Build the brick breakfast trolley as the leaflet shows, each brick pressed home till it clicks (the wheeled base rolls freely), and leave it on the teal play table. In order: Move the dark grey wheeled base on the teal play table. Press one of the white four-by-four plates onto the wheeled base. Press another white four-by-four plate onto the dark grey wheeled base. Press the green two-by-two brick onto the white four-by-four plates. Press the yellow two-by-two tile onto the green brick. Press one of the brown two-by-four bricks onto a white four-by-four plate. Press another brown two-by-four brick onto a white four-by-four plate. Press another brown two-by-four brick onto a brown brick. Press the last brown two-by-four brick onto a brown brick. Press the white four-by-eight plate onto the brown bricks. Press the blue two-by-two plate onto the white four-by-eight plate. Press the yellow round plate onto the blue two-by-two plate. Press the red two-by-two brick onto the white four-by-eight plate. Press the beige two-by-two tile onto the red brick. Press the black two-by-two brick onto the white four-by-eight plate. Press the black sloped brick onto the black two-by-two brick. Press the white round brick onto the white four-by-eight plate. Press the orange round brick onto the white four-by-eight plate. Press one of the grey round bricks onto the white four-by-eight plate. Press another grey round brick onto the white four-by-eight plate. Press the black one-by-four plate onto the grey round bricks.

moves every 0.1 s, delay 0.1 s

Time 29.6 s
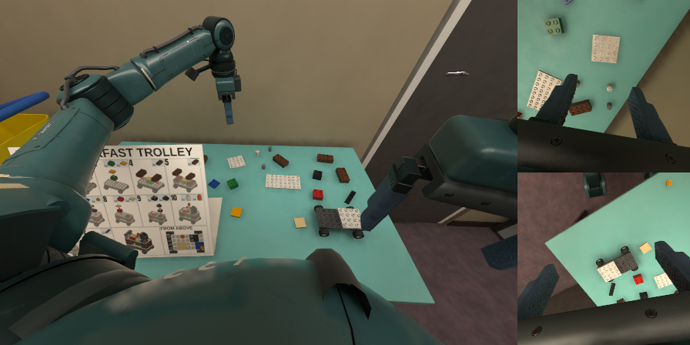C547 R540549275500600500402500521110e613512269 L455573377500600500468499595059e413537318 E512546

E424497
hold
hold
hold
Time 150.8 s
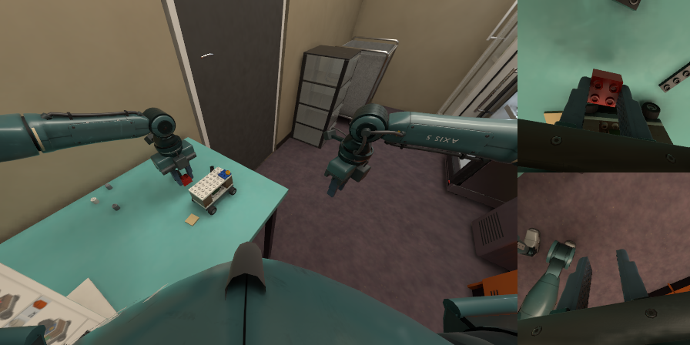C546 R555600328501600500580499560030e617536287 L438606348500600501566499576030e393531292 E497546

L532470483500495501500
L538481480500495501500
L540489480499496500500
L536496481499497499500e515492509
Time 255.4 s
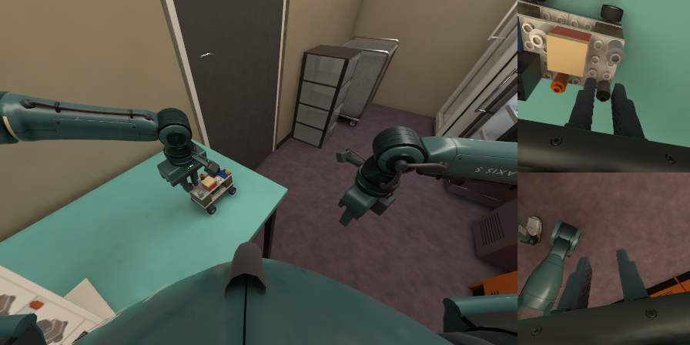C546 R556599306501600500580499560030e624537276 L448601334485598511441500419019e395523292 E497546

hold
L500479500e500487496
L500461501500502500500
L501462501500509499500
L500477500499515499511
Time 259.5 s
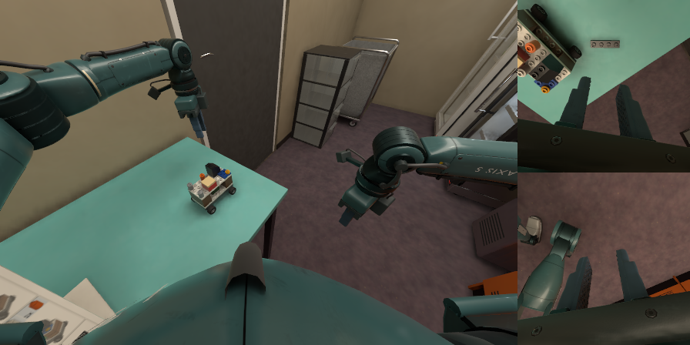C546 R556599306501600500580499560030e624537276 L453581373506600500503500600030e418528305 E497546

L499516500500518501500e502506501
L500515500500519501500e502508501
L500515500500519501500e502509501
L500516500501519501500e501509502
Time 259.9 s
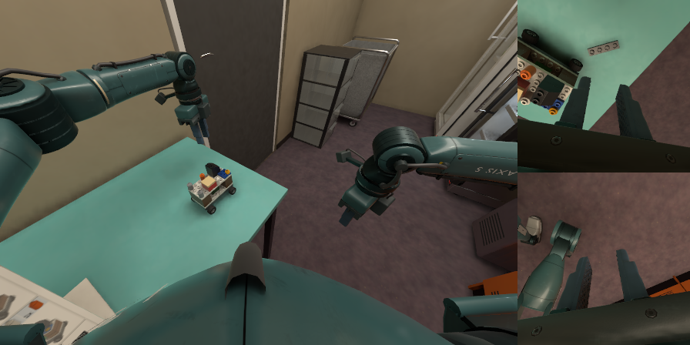C546 R556599306501600500580500560030e624537276 L452587373504600498531501595030e419532306 E497546

L500516500501519501500e500507500
L500515499501519500500e500507502
L500515500500519500500e501508500
L499515500500518501500e502506500
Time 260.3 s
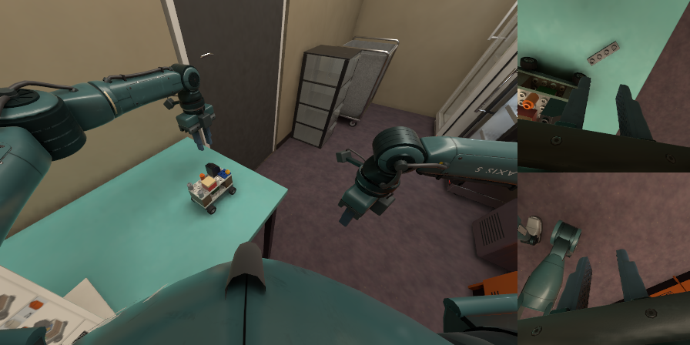C546 R556599306501600500580499560030e624537276 L452594373503600498556500583030e419535306 E497546

L500516500501518501500
L500515500501519501500
L500515500501519500500
L500515500501519500500
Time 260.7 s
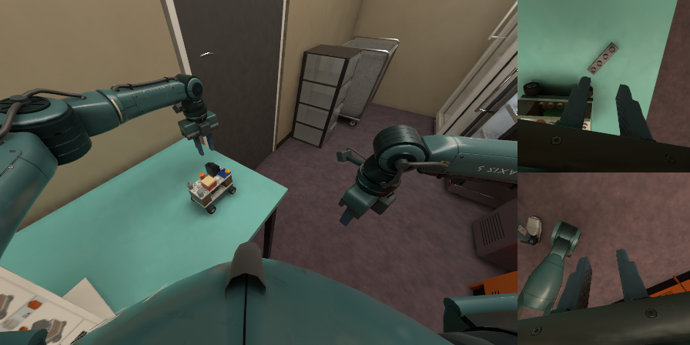C546 R556599306501600500580499560030e624536276 L452600373501600498577500564030e419538307 E497546

L499515500501519501500
L499515500501518501500
L500516500501518500500
L500517500501518500500
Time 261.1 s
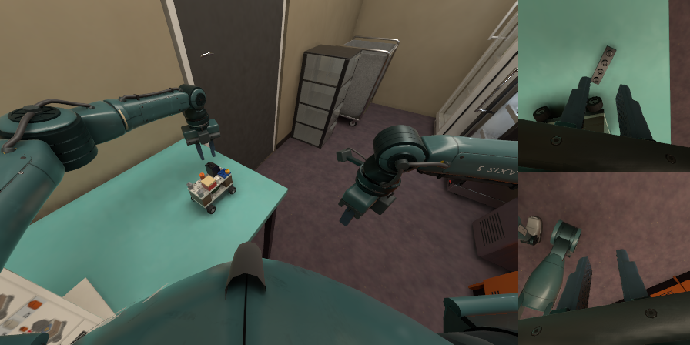C546 R556599306501600500580499560030e624536276 L452606373500600499591500541030e419541307 E497546

L500517500501512500500
L500517500500505500500
L500510501
L500504500
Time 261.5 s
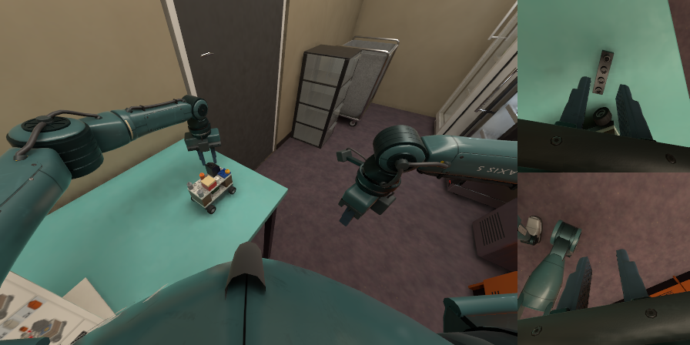C546 R556599306501600500580499560030e624536276 L452613373500600500596500527030e420544307 E497546

hold
hold
L499509498
L499517497e500505499
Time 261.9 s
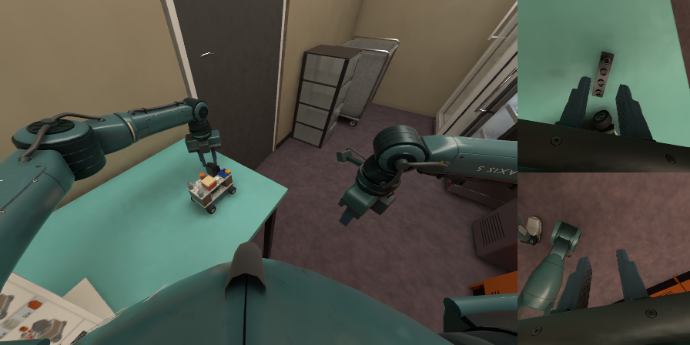C546 R556599306501600500580499560030e624536276 L452614373500600500596500527030e420545307 E497546

L499520497
L500517499
L501513500
L501508500
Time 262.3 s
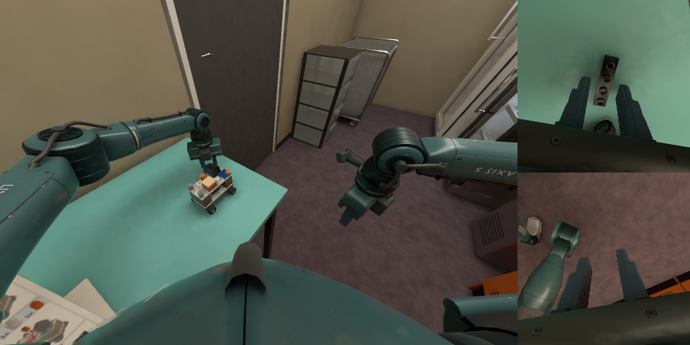C546 R556600306501600500580499560030e624537276 L452622372500600500596500527030e421549306 E497546

L500505500
L500504500
hold
L500502500
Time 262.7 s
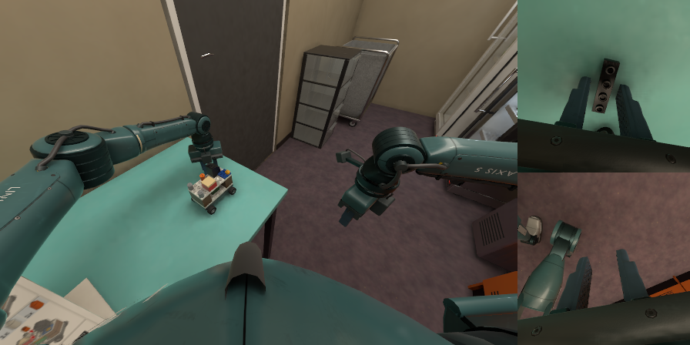C546 R556600306501600500580499560030e624537276 L452624372500600500596500527031e421550306 E497546

L500502500500500500469
hold
hold
hold
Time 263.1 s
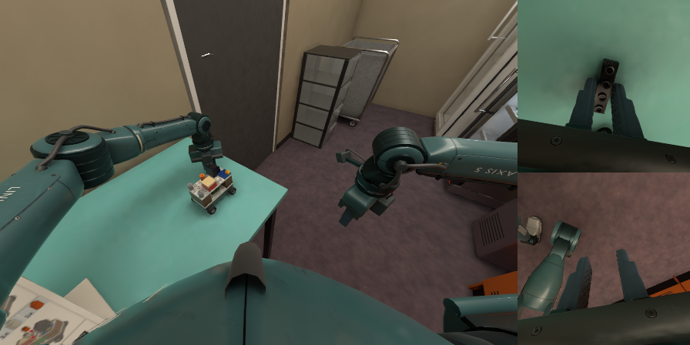C546 R556600306501600500580499560030e624537276 L452624372500600500596500527015e421550306 E497546

hold
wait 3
L500494500
L500485500
L500474500
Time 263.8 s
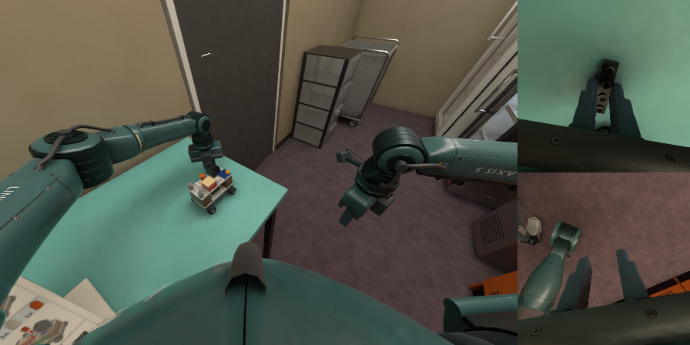C546 R556600306501600500580500560030e624537276 L452621372500600500596500527015e421549306 E497546

L500467500500499500500
L499457500500493500500e492475499
Re500498500 L500451498500487500500e492471499
L500448492499484500500e489472496
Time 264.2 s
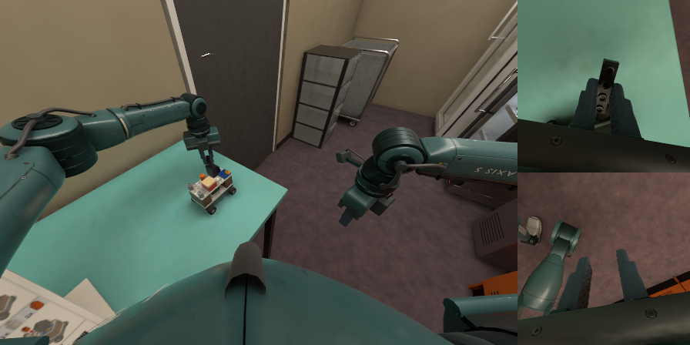C546 R556600306501600500580500560030e624537276 L452607372500600501594500534015e418543306 E497546

L500452483499484500500e483475493
L500460472499484500500e474475486
L500468461500484500500
L500482452499483500500
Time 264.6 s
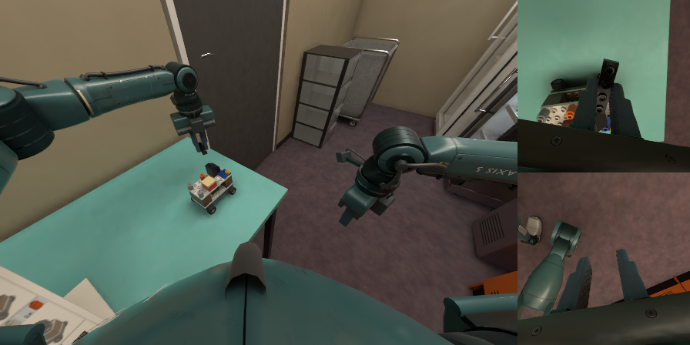C546 R556599306500600500580500560030e624536276 L452588363500600501584500555015e410531303 E497546

L500493449499483500500
L500502448499484499500
L500507451499485499500e475498481
L500514460499487500500e481500485
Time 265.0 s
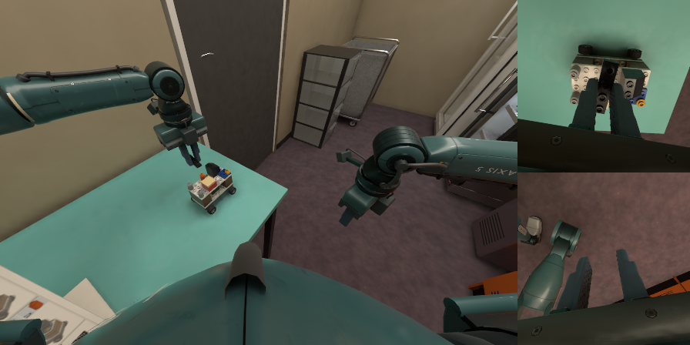C546 R556599306500600500580500560030e624536276 L452585342500600501568499573015e396527294 E497546

L500519471499490500500e487504490
L501521484499494500500
L501518493
L500511498
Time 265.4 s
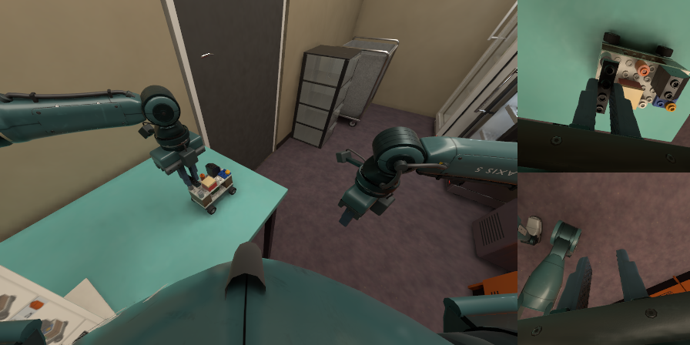C546 R556600306501600500580500560030e624536276 L452594331500600500558500581015e391529290 E497546

hold
hold
hold
L501504500500501500500
L502508499
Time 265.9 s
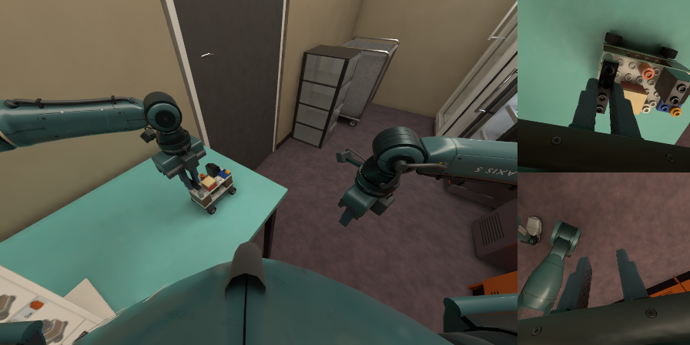C546 R556600306501600500580500560030e624536276 L452595331500600500558500581015e390530290 E497546

L502507498501501500500
hold
hold
hold
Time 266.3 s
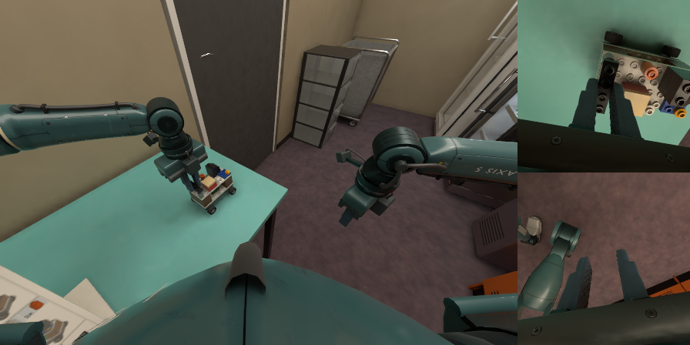C546 R556600306501600500580499560030e624536276 L452597331500600501559500580015e391531290 E497546

hold
L500501500
L500503500
L500504500
L500503500
L500502500
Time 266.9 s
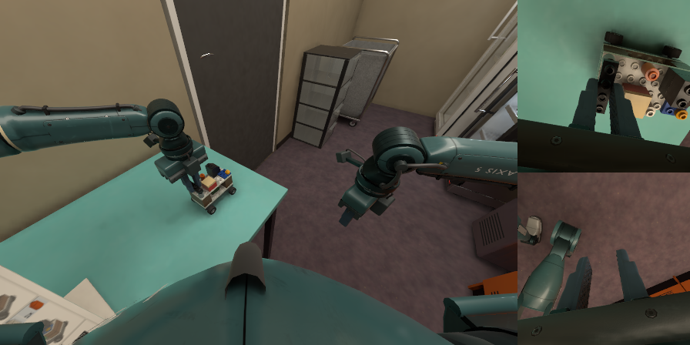C546 R556600306501600500580499560030e624536276 L452598331500600501559500581015e391531290 E497546

hold
hold
hold
L500505500
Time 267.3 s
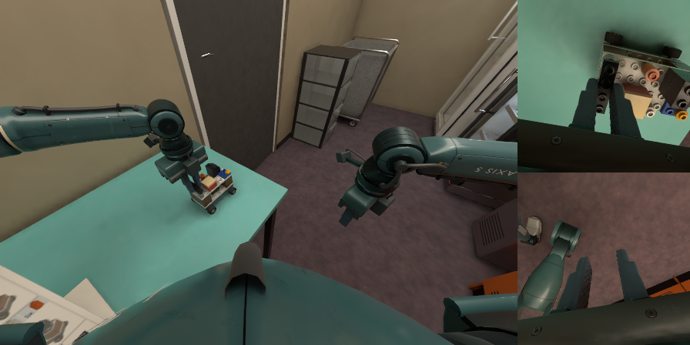C546 R556600306501600500580499560030e624536276 L452598331500600501559499581015e391531290 E497546

L500507500
L500506500
hold
hold
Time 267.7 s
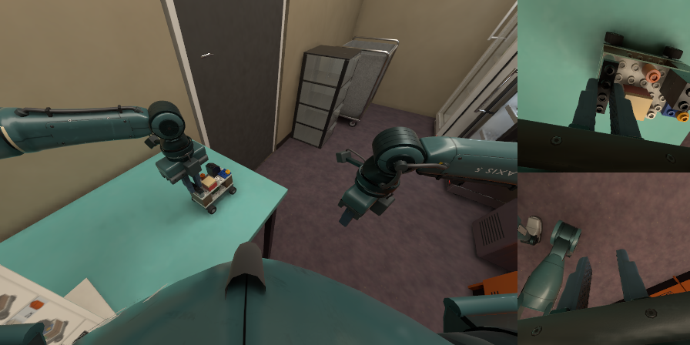C546 R556600306501600500580499560030e624536276 L452599331500600501559499581015e391532290 E497546

hold
L499505499
L499503499
L499501499
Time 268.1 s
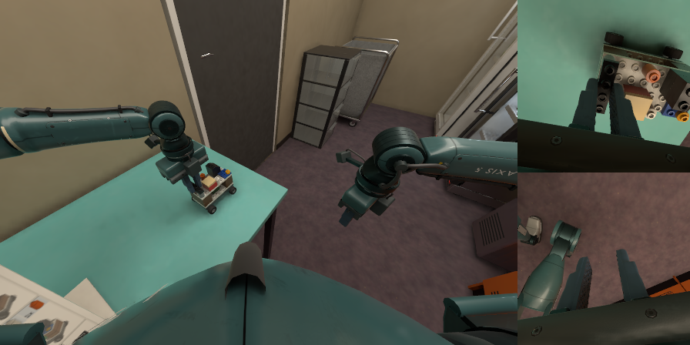C546 R556600306501600500580499560030e624536276 L452599331500600501559499581015e390532290 E497546

L500500500500500500510
L500500500500500500504
hold
hold
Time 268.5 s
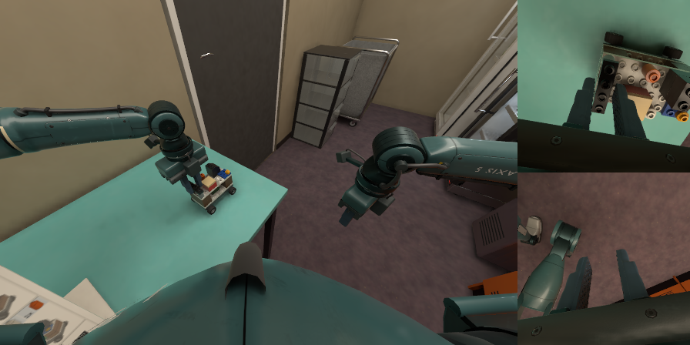C546 R556600306501600500580500560030e624536276 L452599331500600501559500581020e391532290 E497546

hold
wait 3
L500485500
L499469499
L494462489e492482489
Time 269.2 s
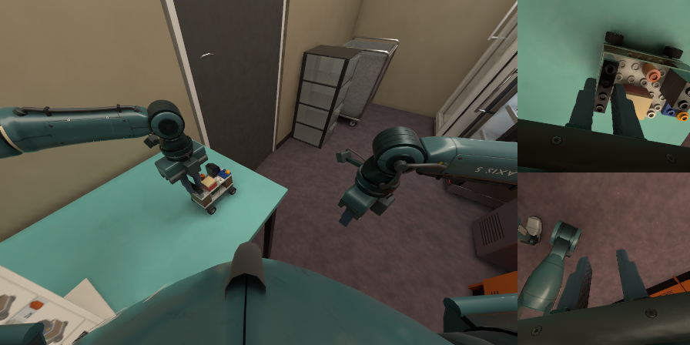C546 R556600306501600500580500560030e624536276 L452594331500600501559500581019e390529289 E497546

L489466477500500500540e485483481
L485468468500500500540
L483470465499500500540
L484474467499500500538
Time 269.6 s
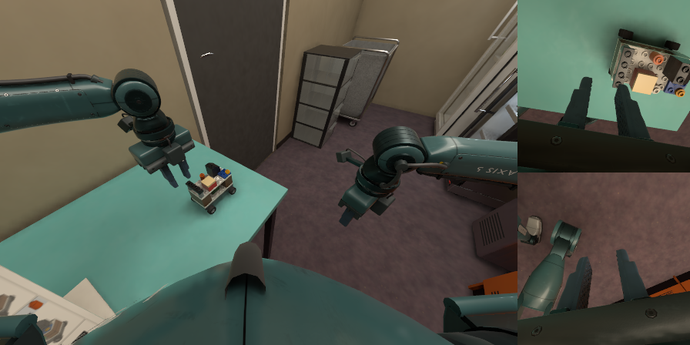C546 R556599306500600500580500560030e624536276 L447579320500600501559499581036e382523279 E497546

L486480472
L489485479
L493490485
L497495492
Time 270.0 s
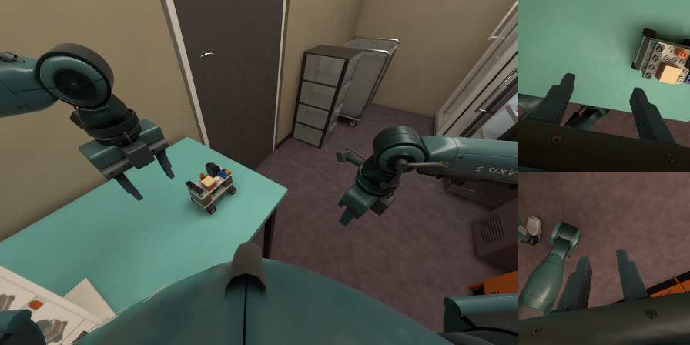C546 R556599306501600500580500560030e624536276 L442571310500600501559499581070e377522271 E497546

hold
hold
hold
hold
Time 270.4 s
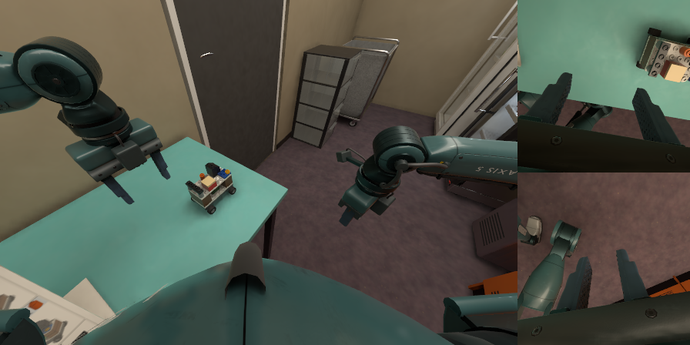C546 R556599306501600500580500560030e624536276 L441571308500600501559500581070e377522271 E497546

hold
hold
hold
hold
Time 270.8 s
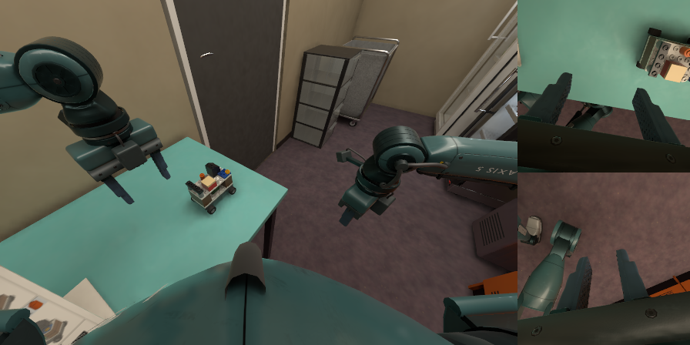C546 R556599306501600500580500560030e624536276 L441571308500600500559500581070e377522271 E497546

hold
hold
hold
hold
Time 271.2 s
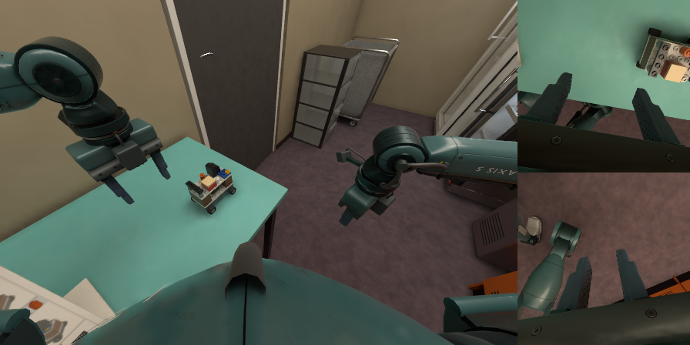C546 R556599306501600500580500560030e624536276 L441571308500600500559500581070e377522271 E497546

done
